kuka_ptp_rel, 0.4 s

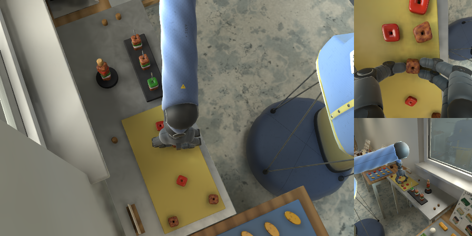R joints 104 16 -115 109 -66 6 3, 671 33 18, 0 0 -100, -100 3 0, 27, tips 0 -26 158, 15 23 160, -15 23 160. Torso joints 623. Base. Camera 717 325 1342, -4 -28 -96, -99 15 0

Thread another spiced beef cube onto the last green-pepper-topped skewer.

PTP_REL {A1 0.16, A2 0.01, A3 0.14, A4 0.02, A5 -0.13, A6 0.20, A7 0.02}
GRIP(10.4)
SET_index({index_x 0.0, index_y -1.3, index_z -0.5})
SET_middle({middle_x 0.0, middle_y -1.0, middle_z -0.5})
